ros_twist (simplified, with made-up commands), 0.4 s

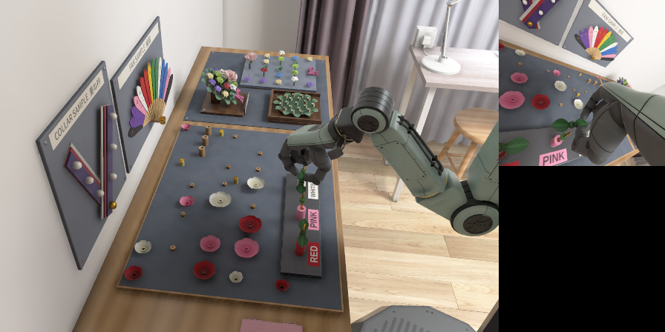R 475 112 140, 0 0 -100, 98 -19 0, 7, tips 22 37 129, 24 71 131, 8 54 78, -13 51 69. Base. Camera 204 868 809, 37 -68 -63, -86 -50 4

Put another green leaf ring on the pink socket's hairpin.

twist: {linear: {x: -0.021, y: -0.015, z: -0.023}, angular: {x: 0.00, y: 0.00, z: 0.00}}
gripper: {position: 0.000}
thumb: {thumb_x: 0.000, thumb_y: 0.000, thumb_z: 0.000}
index: {index_x: 0.000, index_y: 0.000, index_z: 0.000}
middle: {middle_x: 0.000, middle_y: 0.000, middle_z: 0.000}
ring: {ring_x: 0.000, ring_y: 0.000, ring_z: 0.000}
cmd_vel: {linear: {x: 0.000, y: 0.000}, angular: {z: 0.000}}
